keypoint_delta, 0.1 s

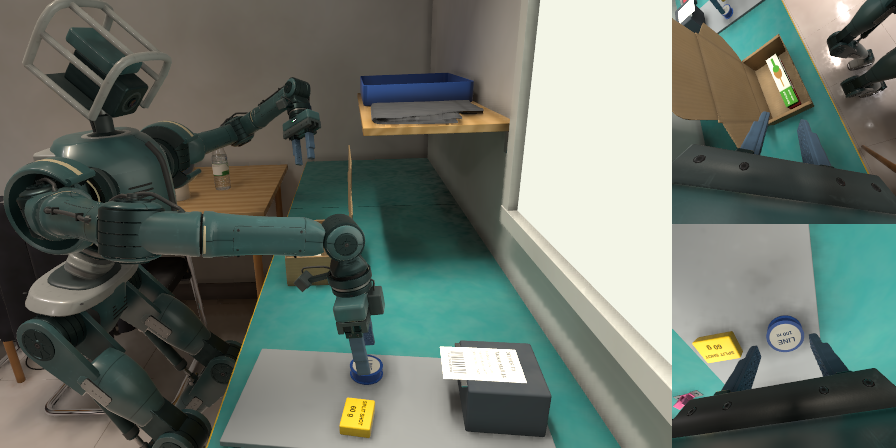R 31 483 649, 16 99 -3, 17 0 99, 68. L -98 297 1274, 9 82 -57, -72 45 53, 40. Base. Camera 539, -1 36 93, 100 4 0

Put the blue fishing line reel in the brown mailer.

R501522502 L500500500 B500500500
